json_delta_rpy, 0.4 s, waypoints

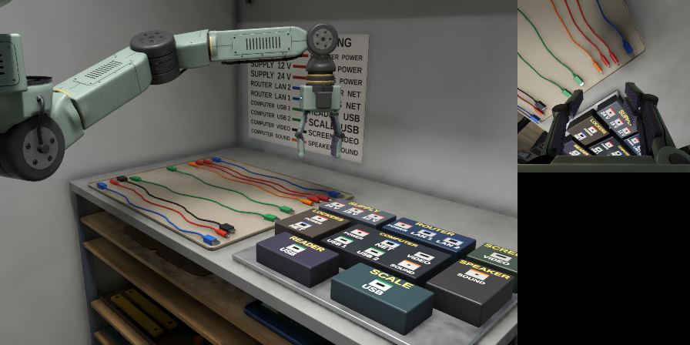R 829 -130 945, -4 -5 -100, 81 -59 -1, 68. Base. Camera 6 -833 1207, 64 71 -28, 74 -67 -1

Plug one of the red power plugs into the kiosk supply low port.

{"arm": {"position": {"x": 33.8, "y": 20.9, "z": -42.7}, "rotation": {"roll": -0.3, "pitch": -0.1, "yaw": 25.9}}}
